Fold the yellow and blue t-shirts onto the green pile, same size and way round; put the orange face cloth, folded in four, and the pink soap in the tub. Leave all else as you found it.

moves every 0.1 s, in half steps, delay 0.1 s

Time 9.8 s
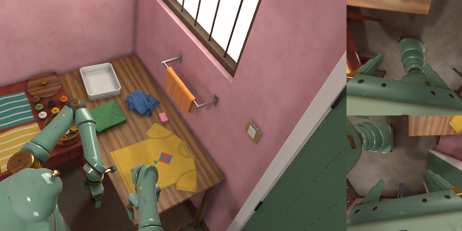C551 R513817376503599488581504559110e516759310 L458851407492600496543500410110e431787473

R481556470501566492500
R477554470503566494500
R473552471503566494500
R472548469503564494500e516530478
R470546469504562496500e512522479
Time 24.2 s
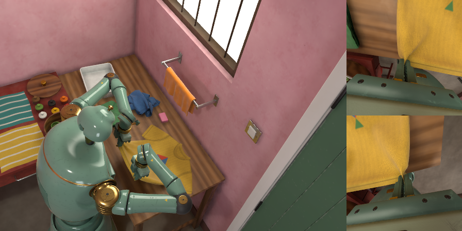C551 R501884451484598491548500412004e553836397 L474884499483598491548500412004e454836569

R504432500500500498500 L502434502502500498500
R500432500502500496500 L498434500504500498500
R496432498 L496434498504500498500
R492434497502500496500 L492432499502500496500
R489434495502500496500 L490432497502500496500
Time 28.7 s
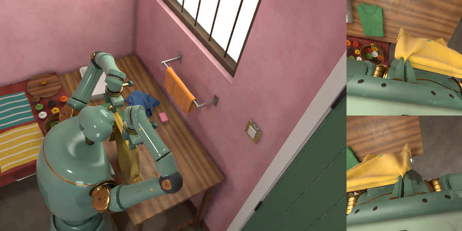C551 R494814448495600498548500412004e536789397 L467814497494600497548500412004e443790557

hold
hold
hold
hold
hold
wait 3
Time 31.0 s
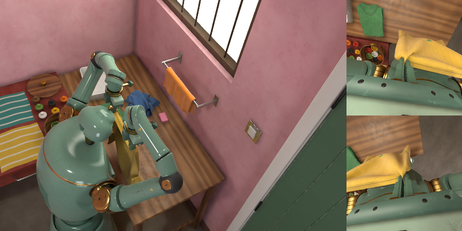C551 R494814448495600498548500412004e536789397 L467814497494600497548500412004e443790557

hold
hold
hold
hold
hold
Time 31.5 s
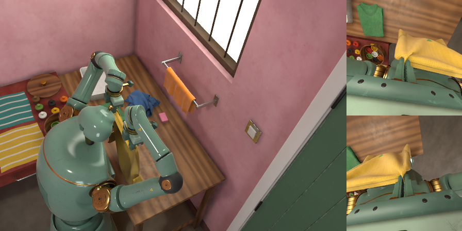C551 R494814448495600498548500412004e536789397 L467814497494600497548500412004e443790557

hold
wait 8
R509508505500500498500 L509508505502500498500
R519520512502500496500 L519520510502500496500
R532532519504498496500 L530532517501500494500
R541540522503498494500 L539540522503500494500
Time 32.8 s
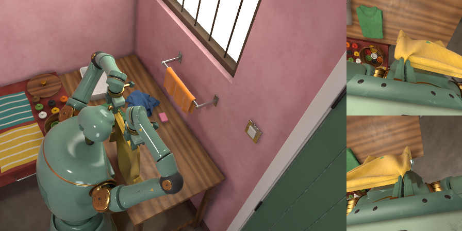C551 R498818450497600499548500412004e537791397 L471818499497600498548500412004e444793559

R545544525503500492500 L543544523505500491500
R545546525503500494500 L543544523505500491500
R543546523503500494500 L543544525503500492500
R545546523505498491500 L545546525503500492500
R545544525505500489500 L545546523505500491500
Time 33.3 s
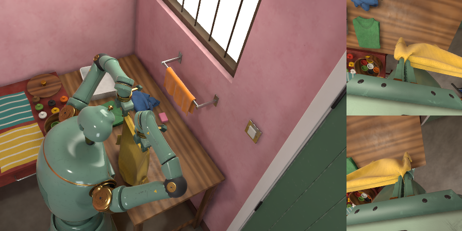C551 R510831457503600501549500413004e542798396 L483830506503600502548500413004e446800562

R545544525505500489500 L543544523507500489500
R543544525507500489500 L543544523505500489500
R543544525507500489500 L545546523505502489500
R545546525507500489500 L545546523505502489500
R545546523507500489500 L545544523507500489500
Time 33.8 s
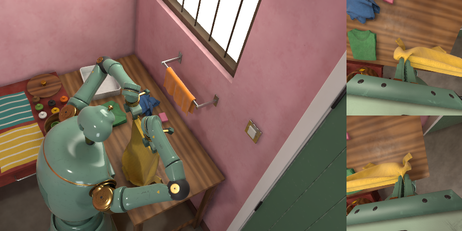C551 R522843464512599506548499413004e545804397 L495843512512599506548500412004e448807565

R543544523507500491500 L545544523507500489500
R543544523505500491500 L545544523505500489500
R545546525505500489500 L545546525505500489500
R543546525507500489500 L543544525505500487500
R543546523507500489500 L543544523505500487500
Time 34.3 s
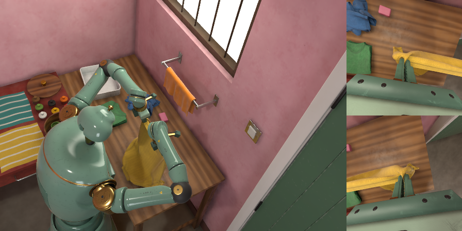C551 R534856470521597511548500413004e548812397 L507856519521597511548500412004e450814567

R543546523507500489500 L543546521505500489500
R543546523505500489500 L543548521505500489500
R541546524505500489500 L543548521505500489500
R541546524507500489500 L543546521507500489500
R541548524507500491500 L543546521507500489500
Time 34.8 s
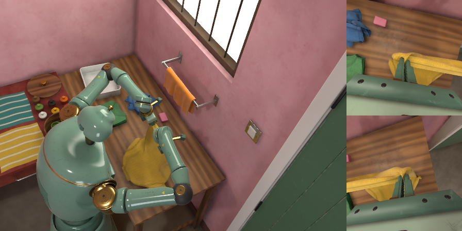C551 R545869477529594515548499413004e550819399 L518869526529594516548500412004e453822568

R543548523507500491500 L543546521505500489500
R543546525507500489500 L543546523505500489500
R541546526505500489500 L543546523505500489500
R541546524505500493500 L543546521503500492500
R541546524504500496500 L543546521
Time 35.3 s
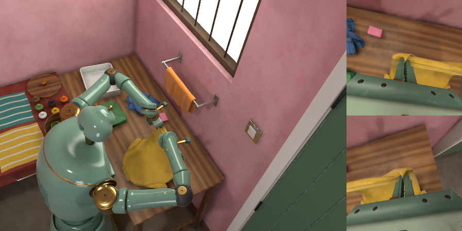C551 R557882483536591519548499412004e552828402 L530882532536591520548500412004e456830568

R543546523 L543546521
R541546524 L543546521
R541546524 L543546521
R541546524 L543544521
R543546523 L543544521
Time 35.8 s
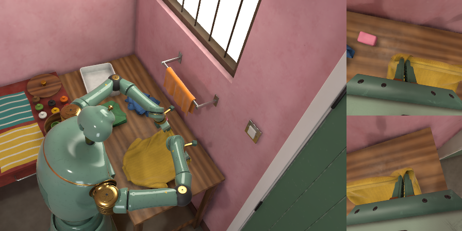C551 R568895489537591520548499413004e552837407 L541894538537591520549500413004e461839565

R543544523500500502500 L545544521498500500500
R541542524498500504500 L543542521498500502500
R532534521498500504500 L536534518498500502500
R524524515 L526522513498500502500
R513510507500500502500 L513510505
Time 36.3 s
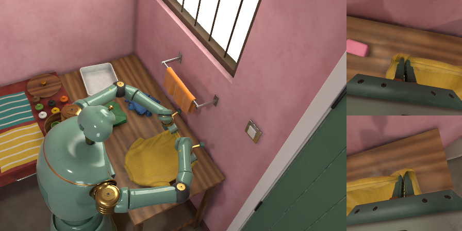C551 R578905494535592518548499413004e551844413 L551905544534592519548500413004e466845560

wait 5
R498498500
hold
hold
hold
R506500503 L507502505500500502500
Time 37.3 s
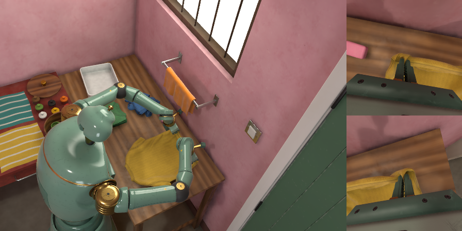C551 R578905495534592519549500413004e550844414 L552905544535592519548500413004e467845560

R515504508498500502500 L515506510498500504500
R519508512498500504500 L519508512498500504500
R519508512498500504500 L517508510498500504500
R519506510498500504500 L517506510498500504500
R517504510 L517506510496500504500
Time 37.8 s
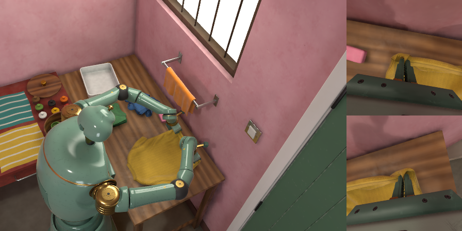C551 R583907497531593517548500412004e549845419 L556907546531593518549500413004e471846556

R513502507
R504500504500500500500
hold
L500496500
R500498498
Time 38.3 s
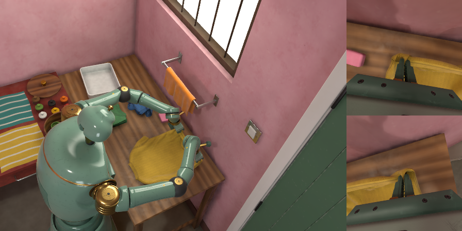C551 R585908499530594517548500413004e548846421 L557908547530594516548500413004e472847555

hold
R500498498500500500540 L500498500500500500540
R500498500500500500540 L502498502500500500540
R504496502500500500540 L504498504502500500535
R508496503500500500510 L507496505
